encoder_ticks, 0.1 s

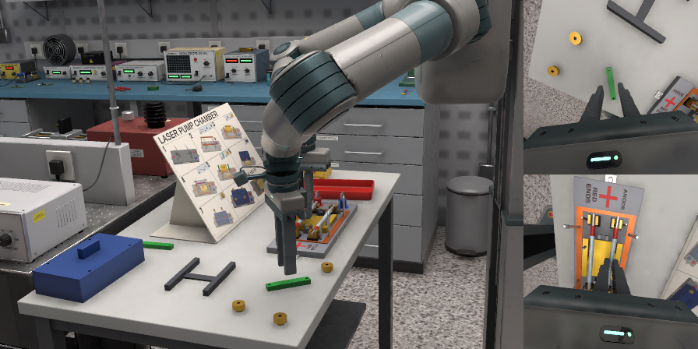R joints 69 17 -107 117 -119 80 28, 399 -14 47, 0 -1 -100, 98 -21 0, 8. L joints 75 58 -115 127 -121 67 102, 405 300 52, 0 0 -100, 41 -91 0, 34. Torso joints 875. Base. Camera 223 1533 633, 17 -94 -29, -99 -16 -5
2832,2246,833,3384,693,2962,2364,8,2900,2710,743,3496,667,2805,3208,34,875,0,0,2048

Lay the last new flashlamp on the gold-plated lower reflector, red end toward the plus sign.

2825,2245,829,3377,686,2957,2361,6,2900,2710,743,3496,667,2805,3208,34,875,0,0,2048
